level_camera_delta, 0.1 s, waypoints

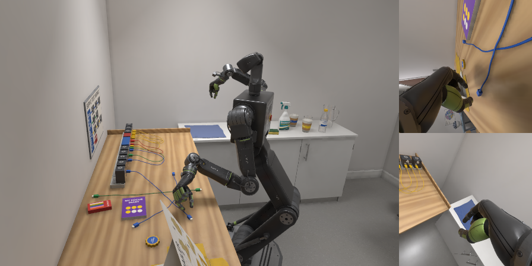R 110 451 1959, -6 100 -2, -61 -2 79, 7, tips 15 31 125, 15 63 125, 7 44 74, -10 40 66, -21 39 59. L -32 732 1047, 39 65 -65, 83 5 55, 13, tips 15 -27 124, 15 -67 125, 6 -44 74, -10 -40 66, -21 -39 59. Base. Camera 781, 1 35 94, 100 -3 0

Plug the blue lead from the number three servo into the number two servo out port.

R500500499500501500499t500500500i500501500m500500499r500500500l500500499 L501508499501500501500t500500500i500501500m500500500r500500499l500500500 B500500500
